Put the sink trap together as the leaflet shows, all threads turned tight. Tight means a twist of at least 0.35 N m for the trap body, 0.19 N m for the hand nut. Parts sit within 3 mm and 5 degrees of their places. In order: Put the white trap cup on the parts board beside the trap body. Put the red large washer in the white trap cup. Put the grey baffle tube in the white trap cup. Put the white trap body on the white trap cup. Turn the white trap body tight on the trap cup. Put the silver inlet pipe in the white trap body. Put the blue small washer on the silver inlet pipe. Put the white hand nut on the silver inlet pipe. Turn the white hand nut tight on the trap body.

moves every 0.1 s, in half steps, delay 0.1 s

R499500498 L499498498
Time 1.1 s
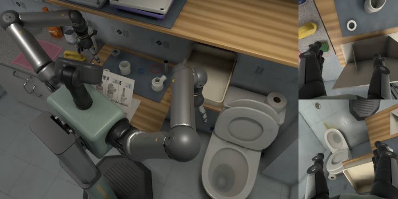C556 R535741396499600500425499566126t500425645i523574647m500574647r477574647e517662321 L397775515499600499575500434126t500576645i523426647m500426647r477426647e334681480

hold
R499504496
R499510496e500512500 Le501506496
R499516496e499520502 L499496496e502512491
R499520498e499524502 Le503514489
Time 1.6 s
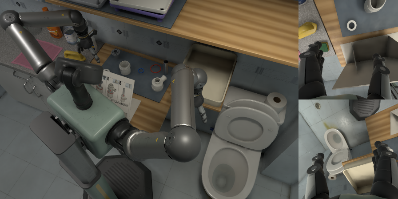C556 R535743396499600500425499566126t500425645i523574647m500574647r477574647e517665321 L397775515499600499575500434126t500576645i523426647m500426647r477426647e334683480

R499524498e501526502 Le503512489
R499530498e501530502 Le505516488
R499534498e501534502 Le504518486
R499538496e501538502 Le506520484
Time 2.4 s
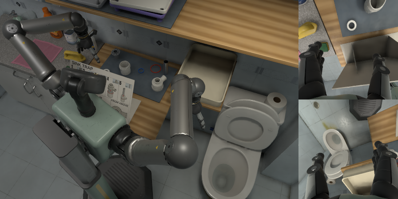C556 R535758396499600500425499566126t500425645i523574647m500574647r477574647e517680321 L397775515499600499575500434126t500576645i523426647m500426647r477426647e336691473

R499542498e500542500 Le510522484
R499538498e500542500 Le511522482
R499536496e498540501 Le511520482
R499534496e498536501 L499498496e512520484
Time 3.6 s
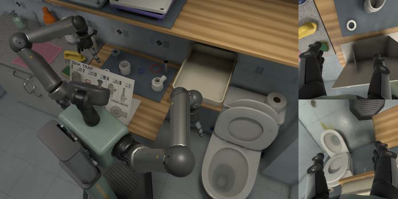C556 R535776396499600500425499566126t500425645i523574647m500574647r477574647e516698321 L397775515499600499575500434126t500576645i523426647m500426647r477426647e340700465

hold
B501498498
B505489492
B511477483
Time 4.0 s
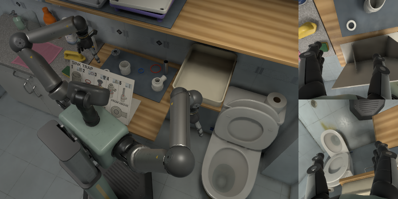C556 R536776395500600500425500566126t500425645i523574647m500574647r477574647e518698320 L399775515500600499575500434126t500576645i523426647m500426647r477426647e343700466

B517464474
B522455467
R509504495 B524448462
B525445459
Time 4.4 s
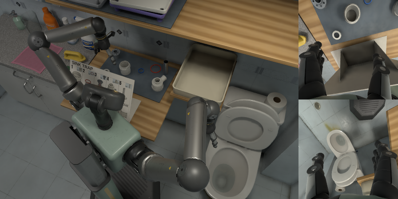C556 R558777377499600500432499573126t500425645i523574647m500574647r477574647e532698305 L433775510499600499568500427126t500576645i523426647m500426647r477426647e371700466

L493500499 B525444459
B523449462
B521455466
B517464473
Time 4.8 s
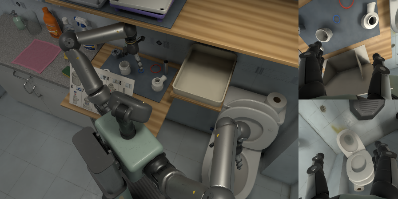C556 R581777353499600501441499580126t500425645i523574647m500574647r477574647e546698284 L471775499499600500559500419126t500576645i523426647m500426647r477426647e405700464

B511476482
B505490492
hold
hold
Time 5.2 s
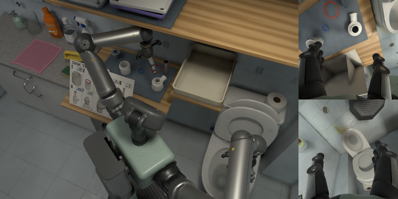C556 R586776346499600501443499582126t500425645i523574647m500574647r477574647e549698278 L482775495499600500557500418126t500576645i523426647m500426647r477426647e415701462

hold
hold
hold
hold
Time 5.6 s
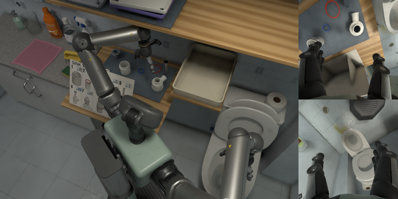C556 R586777347499600500443499582126t500425645i523574647m500574647r477574647e549698279 L482775496499600499557500418126t500576645i523426647m500426647r477426647e415700462

hold
hold
hold
L486508511t500499500i500501500m500501500r500501500e497498495
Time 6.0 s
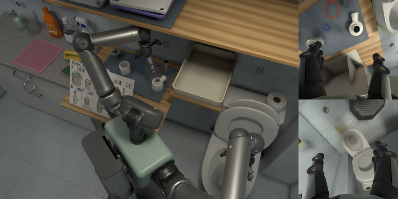C556 R586776347499600500443499582126t500425645i523574647m500574647r477574647e549698279 L482775496499600499557500418126t500576645i523426647m500426647r477426647e415700462

L470520523500498500500t500495500i500505500m500505500r500505500e491498489
L453530538500494500500t500492500i500508500m500508500r500508500e480508498
L440538548502490499500t500490500i500510500m500510500r500510500e478510499
L433544555502488499500t500490500i500510500m500510500r500510500e479510496
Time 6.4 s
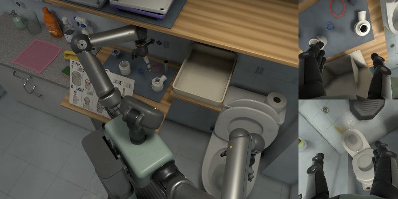C556 R586776347499600500443499582126t500425645i523574647m500574647r477574647e549698279 L473781504499600499560500420117t500568645i523434647m500434647r477434647e411701461

L433544555502488499500t500491500i500511500m500511500r500511500e480514503
L433544555502488499500t500492500i500511500m500511500r500511500e479522512
L434542554503488501500t500494500i500511500m500511500r500511500e480526517
L433544555503488501500t500494500i500509500m500509500r500509500e484526519
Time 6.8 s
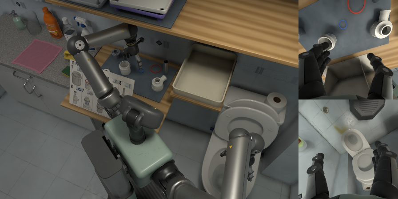C556 R586776347499600500443499582126t500425645i523574647m500574647r477574647e549698279 L459791516500600499567500426094t500559646i523447647m500447647r477447647e406706463

L433544555502486499500t500493500i500504500m500504500r500504500
L437546550500486500500t500492499i500503500m500503500r500503500
L446544542501488502500t500498500
L462542530503492501500t500489501i500509500m500509500r500509500
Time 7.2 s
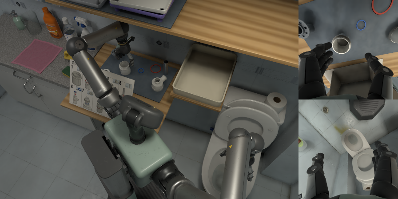C556 R586776347499600500443499582126t500425645i523574647m500574647r477574647e550698279 L446801528500600499574499433083t500552645i523452647m500452647r477452647e403711467

L479534515503496501500t500501500i500501500m500501500r500501500
L492518502t500497500
Lt500499499
hold
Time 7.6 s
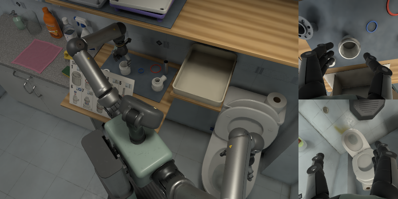C556 R586776347499600500443499582126t500425645i523574647m500574647r477574647e550697279 L443807530500600500575500434078t500550646i523454647m500454647r477454647e402714469

Lt500499499
hold
L499498498
hold
hold
L500496496
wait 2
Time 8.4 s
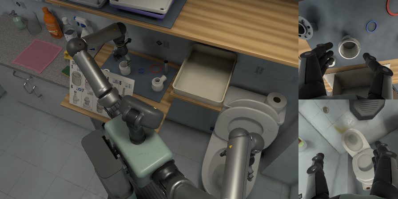C556 R586776347499600500443499582126t500425645i523574647m500574647r477574647e550697279 L443806530500600500575500434078t500549645i523453647m500453647r477453647e402714469

hold
L501500495
L502506492
L503516493
L501524497
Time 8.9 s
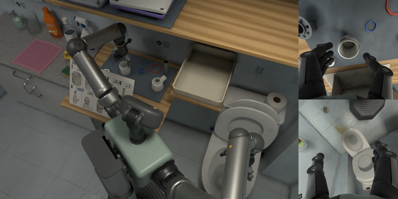C556 R586776347499600500443499582126t500425645i523574647m500574647r477574647e550697279 L443807529500600500575500434078t500549645i523453647m500453647r477453647e402715469

L499526498
L499524498
hold
L500502496
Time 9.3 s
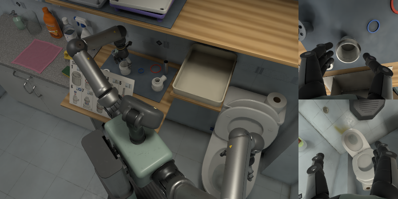C556 R586776347499600500443499582126t500425645i523574647m500574647r477574647e550697279 L443813529500600500575500434078t500549645i523453647m500453647r477453647e401717471

hold
hold
L499498498t500498500i500501500m500501500r500501500
Lt500495500i500505500m500505500r500505500
Lt500491500i500508500m500508500r500508500
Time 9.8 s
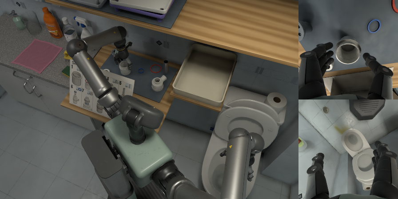C556 R586776347499600500443499582126t500425645i523574647m500574647r477574647e550697279 L443813529500600500575500434077t500548645i523453647m500453647r477453647e401717471

Lt500489500i500511500m500511500r500511500
Lt500490500i500512500m500512500r500512500
Lt500489500i500512500m500512500r500512500
Lt500499500i500500499m500501500r500500499
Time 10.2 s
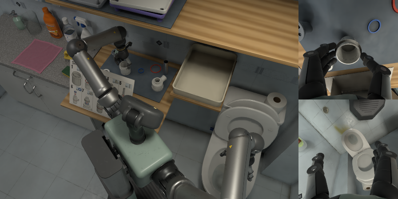C556 R586776347499600500443499582126t500425645i523574647m500574647r477574647e550697279 L443813529500600500575500434060t500540645i523465647m500462647r477465647e401717471

Lt500496499i500499499m500502499r500499499
Lt500492498i500500499m500505498r500499499
Lt500489498i500503499m500507498r500502499
Li500503500m500508499r500503500
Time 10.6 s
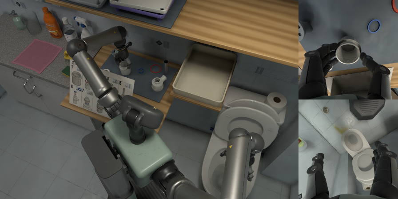C556 R586776347499600500443499582126t500425645i523574647m500574647r477574647e550697279 L443813529500600500575500434060t500538645i523466646m500460647r477467646e401717471

Lt500489499i500505500m500511499r500504500
Lm500512499
Li500506500
Li500505499m500512499
L501496497
L501486497
L504476491
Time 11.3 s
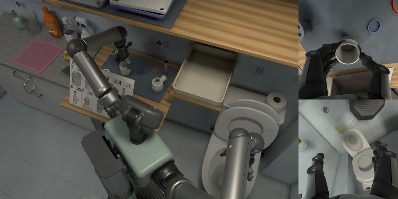C556 R586776347499600500443499582126t500425645i523574647m500574647r477574647e550697279 L444813529500600500575500434059t500537645i523468646m500461647r477469646e401716470

L518474475
L534478456
L549482435
L558490422
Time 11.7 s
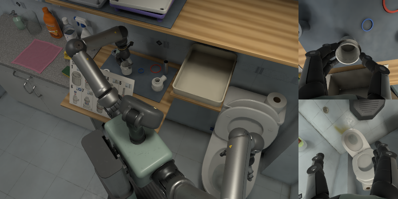C556 R586776347499600500443499582126t500425645i523574647m500574647r477574647e550697279 L449808522500600500575500434059t500537645i523468646m500461647r477469646e400714467

L564494417
L566496416497500499500
L562500420
L553506430
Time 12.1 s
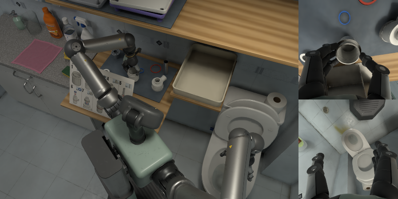C556 R586776347499600500443499582126t500425645i523574647m500574647r477574647e550697279 L462807505500600500575500434059t500537645i523468646m500461647r477469646e401714468

L536514452
L519518474
L509512488
hold
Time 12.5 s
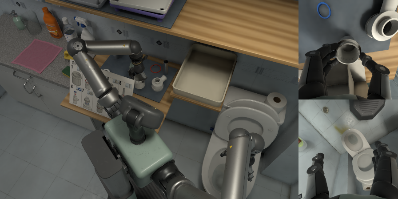C556 R586776347499600500443499582126t500425645i523574647m500574647r477574647e550697279 L469811496500600500575500434059t500537645i523468646m500461647r477469646e402715471

hold
hold
L499502498
L499506498
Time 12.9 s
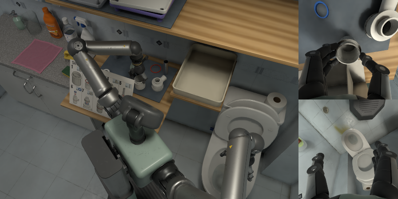C556 R586776347499600500443499582126t500425645i523574647m500574647r477574647e549697279 L469811496500600500575500434059t500537645i523468646m500461647r477469646e402716471

L497510499
L497510499
L499510498
L498508497
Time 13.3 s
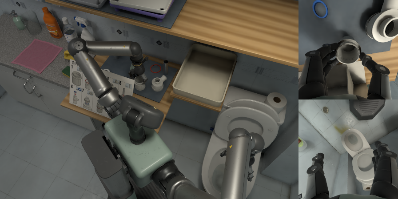C556 R586776347499600500443499582126t500425645i523574647m500574647r477574647e550697279 L469813496500600500575500434059t500537645i523468646m500461647r477469646e402717472

L499496498
L499496498
hold
hold
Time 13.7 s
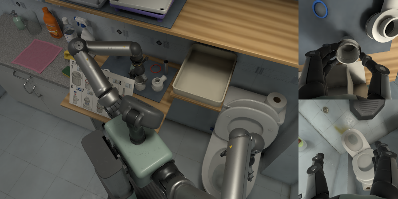C556 R586776347499600500443499582126t500425645i523574647m500574647r477574647e550698279 L469813496500600500575500434059t500537645i523468646m500461647r477469646e402717472

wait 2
Lt500492499i500503500m500508500
L499498498500498500500t500498500i500501500m500502500r500501500
Lt500501500i500499500m500499500r500499500
L499496498
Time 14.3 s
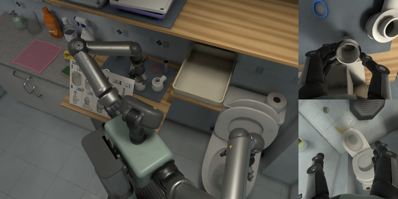C556 R586776347499600500443499582126t500425645i523574647m500574647r477574647e549697279 L469813496500600500576500435061t500539645i523467646m500460647r477469646e402717472

L499480498502498499500t500501500i500499500m500499500r500498500
L502462499502496499500t500501500i500499500m500499500
L509462511500488500500t500503500i500496500m500497500r500496500
L520470530500480500500t500507500i500491500m500493500r500490500
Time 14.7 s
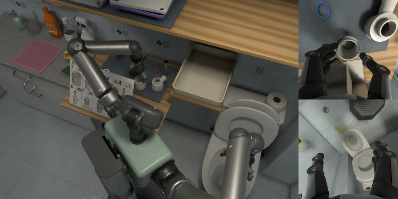C556 R586776347499600500443499582126t500425645i523574647m500574647r477574647e550697279 L470807497500600500578500438063t500540645i523466646m500459647r477467646e403714470

L537484553500472500500t500510500i500488500m500490500r500486500
L549492573500468500500t500508500i500490500m500493500
L553500583500468500500i500493500m500497500
L548506586500468500500r500497500
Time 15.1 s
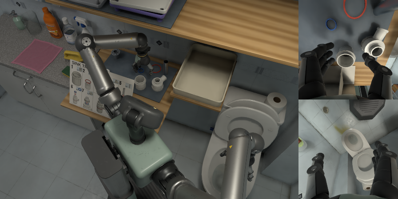C556 R586776347499600500443499582126t500425645i523574647m500574647r477574647e550697279 L480805512500600500590500457080t500548645i523454646m500451647r477454646e416712477

L528516581503468501500m500502500
L511524573503468501500
L510532559502468499500
L517538543502466499500
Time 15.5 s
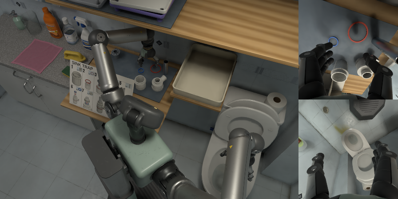C556 R586776347499600500443499582126t500425645i523574647m500574647r477574647e549698279 L485811528499600500598501480079t500549645i523453646m500452647r477453646e429715483

L535544528502468499500
L552546515502472499500
L544544506502480499500
L523538500502488499500
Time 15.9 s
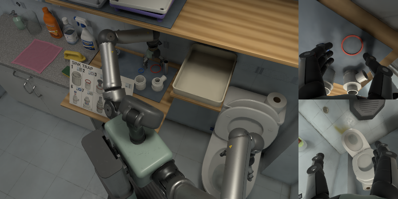C556 R586776347499600500443499582126t500425645i523574647m500574647r477574647e549698279 L494821532499600500600501501079t500549645i523453646m500452647r477453646e438720489

L508522498
hold
L499498498500500500500
L499498498
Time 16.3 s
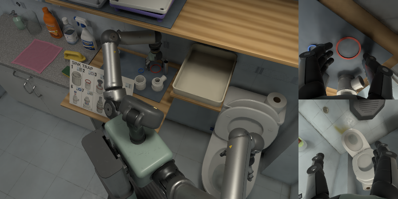C556 R586776347499600500443499582126t500425645i523574647m500574647r477574647e549698278 L495824532499600500600501503079t500549645i523453646m500452647r477453646e439721490

hold
hold
Lt500498500i500502500m500501500r500502500
L497500502t500495500i500505500m500504500r500506500
L496504505
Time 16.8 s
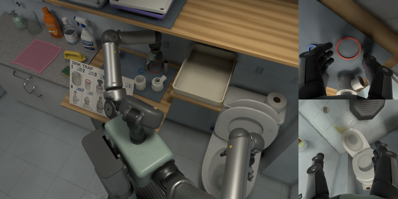C556 R586776347499600500443499582126t500425645i523574647m500574647r477574647e549698279 L495824533499600500600501503078t500548645i523453646m500452647r477454646e439721490

L496506505i500505500m500504500r500505500
L497508502i500505500m500505500r500503500
L499510498t500497500
L498510497t500499500i500501500m500501500
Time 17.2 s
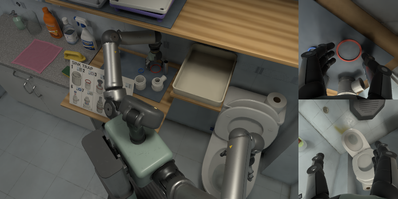C556 R586776347499600500443499582126t500425645i523574647m500574647r477574647e549698279 L494826534499600500600501503069t500545645i523459646m500457647r477459646e440722491

L498508497t500495499i500502500m500502499r500504500
L499508498t500499500i500501500m500502500r500501500
L499506498t500498500i500502500r500501500
Li500500501m500501500r500499500
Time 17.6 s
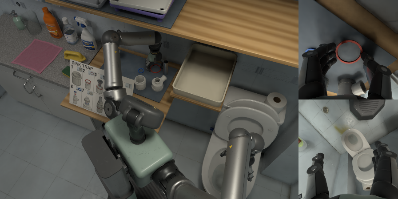C556 R586776347499600500443499582126t500425645i523574647m500574647r477574647e549698279 L494828534499600500600501503065t500542645i523461646m500459647r477461646e440723491

L499498498i500499500
Li500499500
Lt500498500m500502500
hold
hold
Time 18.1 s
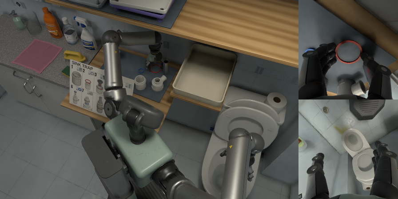C556 R586776347499600500443499582126t500425645i523574647m500574647r477574647e549698279 L494828534499600500600501503064t500542645i523460647m500460647r477461646e440723491

hold
Lt500497500i500503500m500503500r500503500
L496500498t500493500i500507500m500507500r500507500
Lt500490500i500510500m500510500r500510500
Lt500488500i500512500m500512500r500511500
L499502498t500488500i500512500m500512500r500512500
Lt500501500i500512500m500501500r500512500
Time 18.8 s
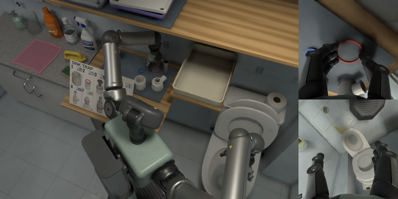C556 R586776347499600500443499582126t500425645i523574647m500574647r477574647e549698279 L494828533499600500600501503054t500536645i523470647m500465647r477470647e440723491

Lt500497499i500501499m500502499r500501499
L499502498t500492498i500502498m500502499r500501499
Lt500487498i500502498m500503499r500502498
hold
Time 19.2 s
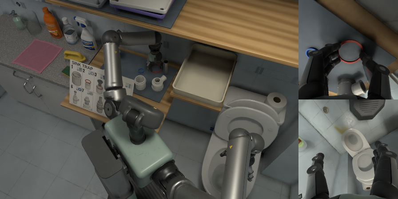C556 R586777347499600500443499582126t500425645i523574647m500574647r477574647e549698279 L494828534499600500600501503054t500538645i523471647m500466646r477471647e440723491

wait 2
L497486499
L496472498
L491454494497500499500
L480444486493500500500
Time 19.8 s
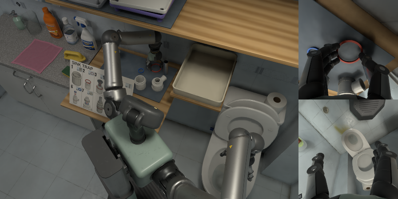C556 R586776347499600500443499582126t500425645i523574647m500574647r477574647e549698279 L494824533499600500600501503054t500537645i523470647m500465646r477470646e439721490

L457442472490500499500
L435448458490500499500
L424458444490500499500
L425464431491500501500e424486464
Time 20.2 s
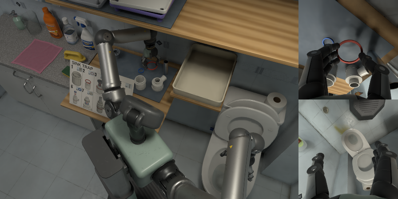C556 R586776347499600500443499582126t500425645i523574647m500574647r477574647e549698279 L483813527500600493600501503054t500537645i523470647m500465646r477470646e425717484

L440466420491500501500e435478455
L453466411491500501500e443478453
L465472411489500502500e458474453
L476482419489500502500e469476460
